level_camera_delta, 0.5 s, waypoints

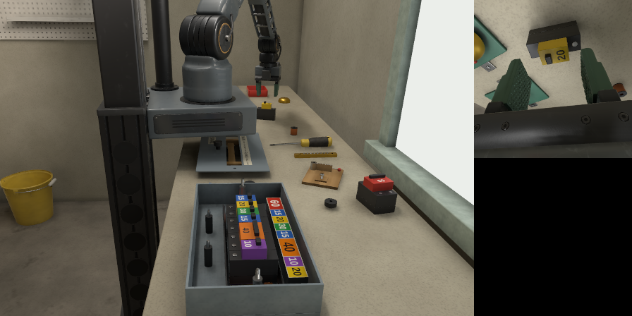R 125 295 1472, 0 100 -1, 97 0 -26, 58. Base. Camera 404, 0 37 93, 100 -1 0

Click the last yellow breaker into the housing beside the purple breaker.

R501531501501499500500 B500500500
